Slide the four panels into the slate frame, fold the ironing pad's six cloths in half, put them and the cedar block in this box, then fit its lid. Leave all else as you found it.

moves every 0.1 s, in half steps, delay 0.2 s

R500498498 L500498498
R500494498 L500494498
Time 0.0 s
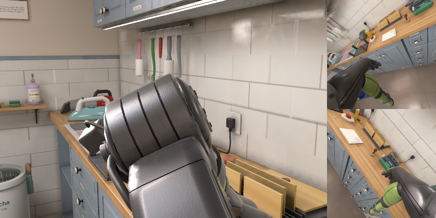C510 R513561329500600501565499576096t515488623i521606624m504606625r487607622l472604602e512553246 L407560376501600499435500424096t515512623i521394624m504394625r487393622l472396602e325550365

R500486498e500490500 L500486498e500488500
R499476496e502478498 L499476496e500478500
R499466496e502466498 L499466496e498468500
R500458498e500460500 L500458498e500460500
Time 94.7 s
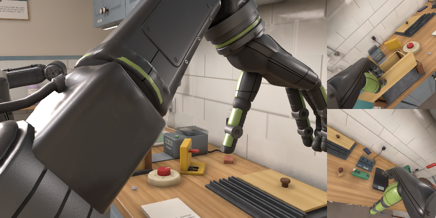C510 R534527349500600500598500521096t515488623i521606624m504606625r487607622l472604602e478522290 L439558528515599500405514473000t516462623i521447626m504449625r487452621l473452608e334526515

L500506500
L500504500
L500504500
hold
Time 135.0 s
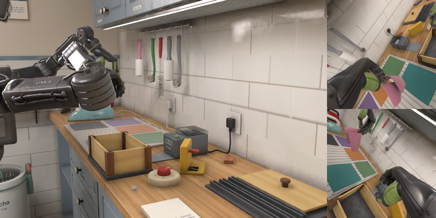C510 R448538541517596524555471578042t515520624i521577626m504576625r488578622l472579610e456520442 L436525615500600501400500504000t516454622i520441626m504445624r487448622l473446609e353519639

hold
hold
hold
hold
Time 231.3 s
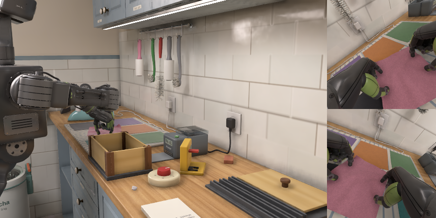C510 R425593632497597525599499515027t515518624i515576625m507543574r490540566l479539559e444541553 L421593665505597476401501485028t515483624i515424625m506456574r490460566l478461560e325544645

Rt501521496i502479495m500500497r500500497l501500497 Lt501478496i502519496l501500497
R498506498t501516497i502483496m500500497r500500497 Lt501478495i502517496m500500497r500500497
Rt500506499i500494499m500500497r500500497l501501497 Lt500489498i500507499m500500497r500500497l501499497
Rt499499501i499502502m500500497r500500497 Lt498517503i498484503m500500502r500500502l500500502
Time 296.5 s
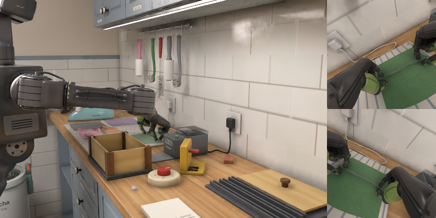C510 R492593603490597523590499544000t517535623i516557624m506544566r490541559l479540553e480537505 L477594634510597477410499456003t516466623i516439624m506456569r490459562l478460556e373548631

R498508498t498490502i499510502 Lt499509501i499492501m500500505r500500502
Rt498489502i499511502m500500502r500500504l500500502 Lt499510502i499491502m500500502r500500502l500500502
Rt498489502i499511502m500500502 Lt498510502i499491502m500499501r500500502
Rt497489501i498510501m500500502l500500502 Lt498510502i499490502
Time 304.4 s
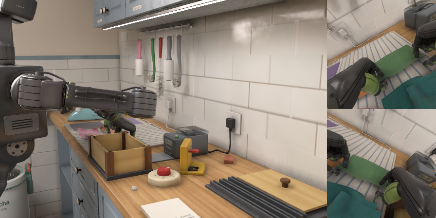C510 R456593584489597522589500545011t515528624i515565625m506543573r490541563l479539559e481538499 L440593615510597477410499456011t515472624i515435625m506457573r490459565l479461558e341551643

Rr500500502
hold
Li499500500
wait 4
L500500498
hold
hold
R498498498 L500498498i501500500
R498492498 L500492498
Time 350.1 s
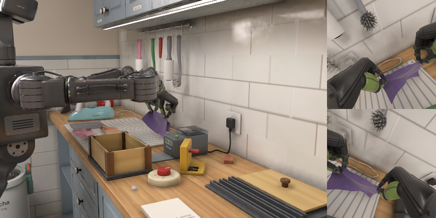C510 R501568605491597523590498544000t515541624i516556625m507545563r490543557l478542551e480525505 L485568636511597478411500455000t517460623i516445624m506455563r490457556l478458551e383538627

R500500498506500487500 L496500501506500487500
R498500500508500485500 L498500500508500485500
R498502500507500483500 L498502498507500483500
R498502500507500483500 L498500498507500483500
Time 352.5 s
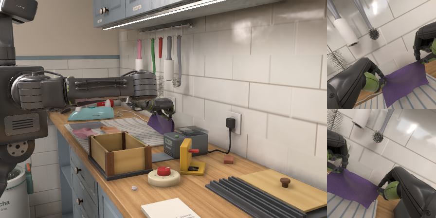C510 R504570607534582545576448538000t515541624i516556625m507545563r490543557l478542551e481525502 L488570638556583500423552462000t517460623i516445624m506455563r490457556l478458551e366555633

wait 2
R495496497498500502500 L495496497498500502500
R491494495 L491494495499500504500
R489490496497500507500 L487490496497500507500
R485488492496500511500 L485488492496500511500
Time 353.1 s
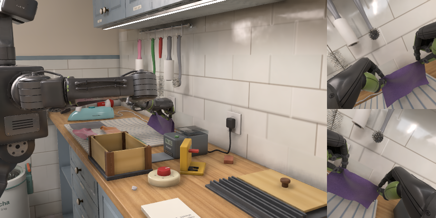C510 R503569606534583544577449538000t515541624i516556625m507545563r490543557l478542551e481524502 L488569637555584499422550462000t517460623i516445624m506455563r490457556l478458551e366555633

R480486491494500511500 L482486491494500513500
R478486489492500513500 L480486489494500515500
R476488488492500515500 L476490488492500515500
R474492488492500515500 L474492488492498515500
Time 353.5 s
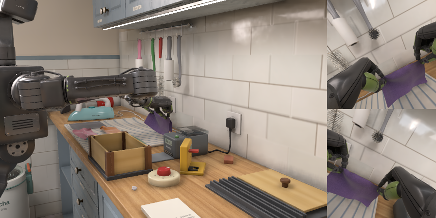C510 R499568605526588540581458540000t515541624i516556625m507545563r490543557l478542551e481521501 L484567635547588496418541460000t517460623i516445624m506455563r490457556l478458551e366551635

R473496486490500516500 L472494488492500515500
R473498486490500516500 L471498486492500515500
R471496486492500515500 L471498484492500515500
R471498486492500515500 L473498486492500515500
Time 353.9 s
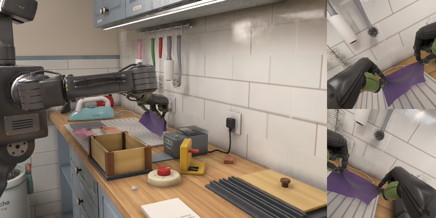C510 R494567602516592535585469542000t515541624i516556625m507545563r490543557l478542551e481518500 L479567633538592491415531458000t517460623i516445624m506455563r490457556l478458551e365548636

R473498486492500515500 L471498486492500515500
R471498486492500515500 L471498486492500515500
R471498486492500515500 L471498486492500515500
R473500486492500513500 L473500486492500515500
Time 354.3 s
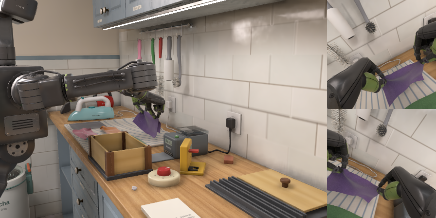C510 R488567599506595530588481543000t515541624i516556625m507545563r490543557l478542551e481516499 L472567630527595486412518456000t517460623i516445624m506455563r490457556l478458551e364546637

R476506488492500513500 L476506488492500515500
R480514489492500513500 L480514489492500515500
R491526495494500513500 L489526496494500513500e508498497
R502536502496500511500 L502534500496502511500e515498494
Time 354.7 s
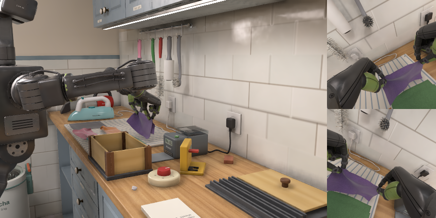C510 R482568596495597525590493544000t515541624i516556625m507545563r490543557l478542551e481516499 L467568627516597480411506455000t517460623i516445624m506455563r490457556l478458551e364545638

R515536508496500511500 L515534508496500511500e526502486
R526534512495500509500 L526532512495500509500
R533528515497500507500 L533530515497500507500
R533528515499500504500 L533530517499500504500
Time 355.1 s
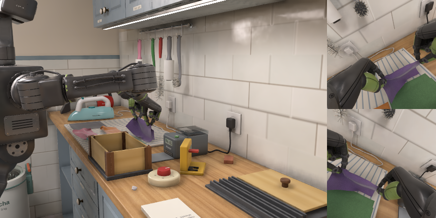C510 R485577598486597520590503544000t515541624i516556625m507545563r490543557l478542551e481520501 L469577628507597476410495456000t516460623i516445624m506455563r490457556l478458551e369545635

R533526515499500504500 L531526517499500504500
R531528515 L531526515
R531528515498500502500 L533528515498500502500
R529530514498500502500 L531530515
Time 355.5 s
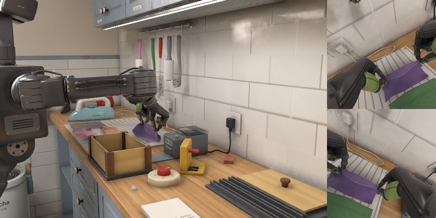C510 R492583601483597519590507544000t515541624i516556625m507545563r490543557l478542551e481524504 L476583632503597474411491456000t516460623i516445624m506455563r490457556l478458551e377545630

R526526512 L527524514500500502500
R520520511500500502500 L520520509
R515514508 L513514506
R509508505 L507510505
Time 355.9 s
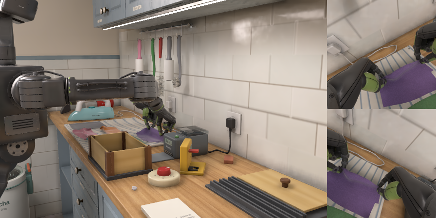C510 R498589604481597518589509544000t515541624i516556625m507545563r490543557l478542551e480527508 L483589635501596473411489456000t516460623i516445624m506455563r490457556l478458551e385544622

R502504502
hold
hold
L496498499
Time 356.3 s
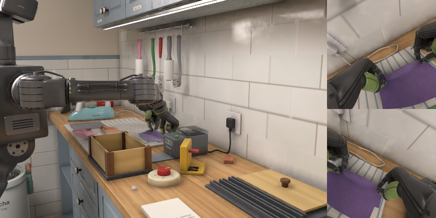C510 R500591605481596518589510544000t515541624i516556625m507545563r490543557l478542551e479529509 L485591636501596473411489456000t516460623i516445624m506455563r490457556l478458551e387544620

hold
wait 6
R500498500 L500498500
R502498502t500501499i500498499m500500502r500499501l500499501 L502498502t500492497i501508497m500500502r500501502l500500501
R503500504t500493500i499504500m500497504r500497504l501498503 L502498502t499503500i500498500m500501505r500503503l501502505
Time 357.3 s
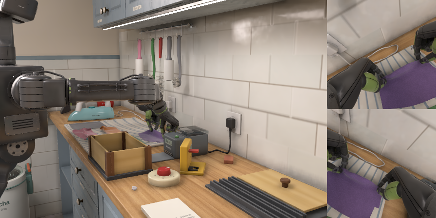C510 R501591605481597518589510544000t515541624i516556625m507545563r490543557l478542551e479529509 L485592636501596473411489456000t516460623i516445624m506455563r490457556l478458551e388544620

R503500504t500487501i499509501m500498507r500498508l501497506 L502498502t499511501i499490501m500500506r500502508
R504498501t500488501i499510501m499500508l501498506 L502498502t499512501i499489501m500501504r500501505l501502506
R504498501r500500504 L502498502t499509501m500500502l500501504
R503498504t500497500r500500502l500500503 L502498502m500500502r500500502l500500502
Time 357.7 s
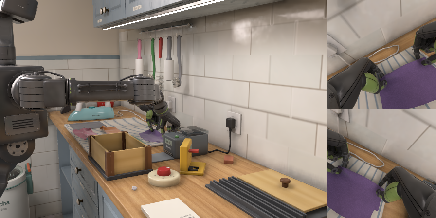C510 R502592606481596518589510544008t515530624i515564625m507543571r490540564l479539557e479529510 L487592637501596473411489456008t515469624i516437625m507456569r490460563l479461557e390542618

R503498504m500500502l500500501 L500498500t500501500m500500502l500500501
R502498502m500500501 L500498500m500500502r500500502l500500501
R502500502 L500498502m500500502r500500502
Lm500500502
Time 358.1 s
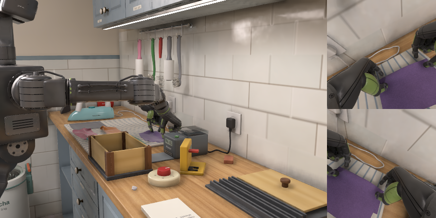C510 R503592607481596518589510544013t515528624i515567625m506543574r490540566l479539559e479529511 L488592638501596473411489456013t515473624i515433625m507456572r490460565l479461559e393541615

hold
Lm500500502
hold
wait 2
R498490500502500498500 L494490499500500498500
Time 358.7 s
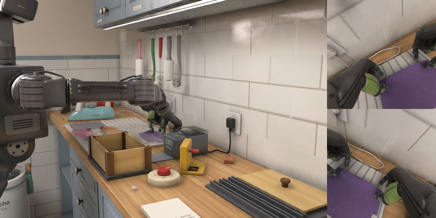C510 R504592607481596518589510544013t515527624i515567625m506543574r490540566l479539559e479529512 L489592638501596473411489456013t515473624i515433625m507456574r490460566l479461560e395540613

R498480500501502496500t500499500 L493480497501498496500t500501500
R496470499503502493500 L489470496503498493500
R489464496505500491500t500495500i500505500 L483466495503500491500t500505500i500495500e466504544
R474462488505500491500t500495500 L472462488503500491500
R463462482503500493500t500495500i500505500e505472481 L460464480503500493500t500506500i500494500
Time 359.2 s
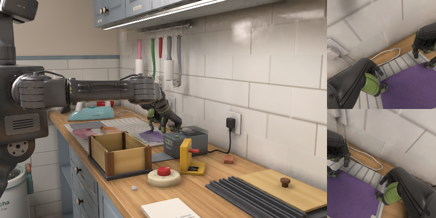C510 R504588607484597520590506543014t515527624i515567625m506543574r490540566l479539559e479527510 L488588637505597475411493455014t515474624i515433625m507456574r490460566l479461560e388541620

R461466482501500496500t500495500i500504500 L458468478501500496500t500505500i500495500
R465474483501500496500t500495500i500505500 L463476482501502496500t500505500i500496500
R474482488 L473482486
R484488490 L482488491500500498500
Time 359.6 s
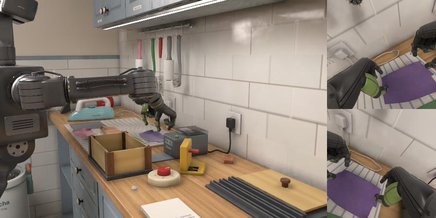C510 R497581603489597522590500543024t515520624i516574625m506544574r490540566l479539559e480522505 L481581634509597477411498455025t515480624i515426625m507456575r490460566l479461560e377543630

R491492495500500500500 L491492495
hold
L498496498
hold
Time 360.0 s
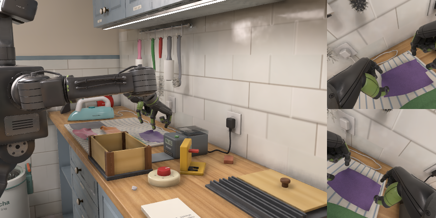C510 R494579602490597522590499543028t515517624i515577625m506544574r490540566l479539559e481521504 L478579633511597477411500455028t515483624i515424625m507456575r490460566l479461560e374543632

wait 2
R496500499t500501500i499498500 L498500498t500496500i500502500
R496504499t500505500i499495500 L498504498t500491499i500507499m500500498r500500498l500500498
R496510501502500500500i500495500 L498510498t500496500i500504500m499500500r499500500l501500500
R496514503t500505499 L498512498t500496500i500503500m500500499r500500499
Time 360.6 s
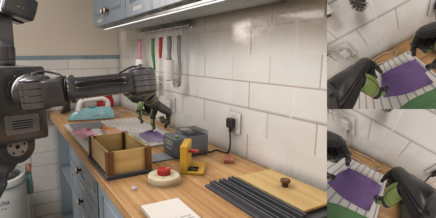C510 R494579602490597522590499544025t515519624i515575625m506543574r490540566l479539559e481521504 L478580632511597477411499455022t515479624i515427625m507456574r490460566l479461559e374543632

R496516501502498502500t500504500i500495500 L498516498498500498500i500502501m500500501r500500501l500500501
R494520501t500510500i500489500 L497520496t500492500i500509500
R496520501502500502500t500502500i500496499 L496522499t500498500i500502500
R494520503t501509498i501491498m500500497r500500498l500501498 L498520498498502498500t501492498i501507498m500500498r500500498l500499498
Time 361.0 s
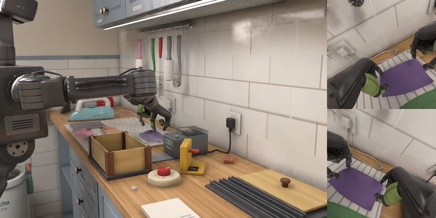C510 R493584603489596524590499544011t515528624i515565626m506543574r490540566l479539559e481523504 L478584632511596476411499455012t515472624i515434625m506456574r490460566l479461560e374546632

R496520501502500500500t500504500i500496500m500501500r500499500l500501500 L498520498t500497500i500504500m499500500r500499500l501500500
R496520501t500502501i500499501m500500501r500500501l500500501 L497520496i499502501r500500501l500500501
R496518499t500501501i500498501 L498516498t499500501i499501501m500500501r500500501
R496516499t500499500i500499500 L498514498t500498500i500504500
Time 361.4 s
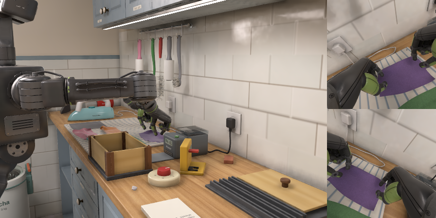C510 R493588603489596525590499544006t515532624i516561625m506544574r490540566l479539559e481526504 L478588632512596475410499456007t515469624i516437625m506456574r490460566l479461559e373548631

R498510498t500507498i501493498m500500499r500500499l500500499 L496510499t500496500
R500504498t500503500i500498500m500499500r499500500l501500500 L496506499i501505499l501500499
R498500498t500505499i500495499m500500499r500500499 Lt501491498i502510497m500500497r500500497l501500498
R498500498t501509497i502491497m500500497r500500497l500501498 Lt500499500i500502500m500501500r500500499l501500500
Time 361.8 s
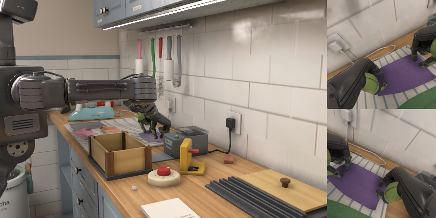C510 R493591603489596525590499544000t515536624i516557625m506543574r490540566l479539559e481528505 L478591632512596475410499456002t515466624i516442625m506456574r490460566l479461560e373550631

Rt500501500i500499500m500501500r501500500l500501500 Lt500494498i500505498m500500499r500500499l500500499
Rt499496502i499506502m500500502r500500501l500500501 Lt499503501i499495501m500500502r500500502l500500501
Rm500500502 L498498498
R498500500 L498500498i499495502
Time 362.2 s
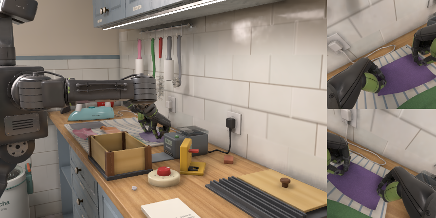C510 R493591603489596525590499544000t515538624i516556625m506544574r490540565l479540559e481528505 L478591632512596475410499456000t515461623i517446624m506456573r490460565l479461559e373550631

R498504500i500501500 L498504498
R498506498 L498506498
R498504498 L498506498
R498504498 L498504498
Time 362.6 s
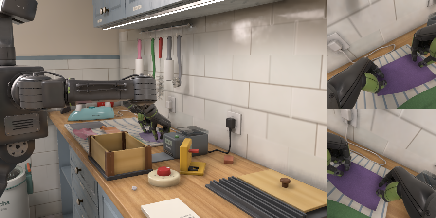C510 R493592603489596525590499544001t515535625i516558625m506544574r490540566l479539560e481528505 L478592632512596475410499456000t515464624i516441626m506456575r490460566l479461560e373550631

L500502500
R504504501 L504502501
R511502504 L509504503t500501500
R515504504t500501499 L511504504
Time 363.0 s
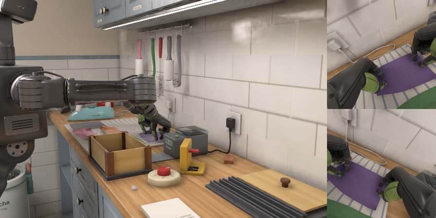C510 R493592603489596525590499544002t515534625i516558625m506544574r490540566l479539560e481529505 L479593632512596475410500456001t515465624i516442626m506456575r490460566l479461560e374551630

R515504506 L511504504
R517504505500500500500 L511504504t500497500
R515502506 L513502504
R515502504t500503499 L513504504t500495499
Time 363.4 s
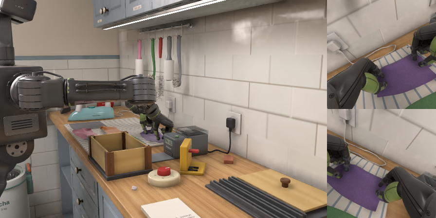C510 R496593605488596525590500544003t516533624i516558625m506544574r490540566l479539560e480529506 L481593633511596475410499456004t515468625i516442626m506456575r490460566l479461560e377550628

R515502504t500504499i500497499 L511504502t500495499
Rt500508498i501493498m500500498r500500498l500500498 Lt500494499
Rt501513496i502489496m500500497r500500497
R500500500t501513496i502489496m500500497r500500497l501500497
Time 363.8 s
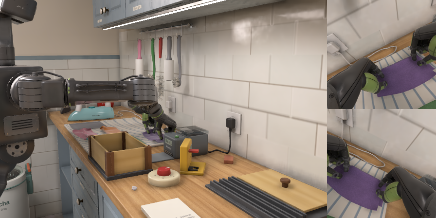C510 R499593605488596525590499545000t516536624i516555624m506544574r490540565l479539559e480529507 L483593634511596475410499456002t515466625i516442626m506456575r490460566l479461560e379549626

Rt500508498i501494498m500500497r500500497 L498502500t499496499
Rt500505499i500497499m500500497r500500497l501501498
Rt500503499i500498499m500500497r500500497l501500498
Rt500501500i500499500m500500497r500500497l500500498 Lt499497499
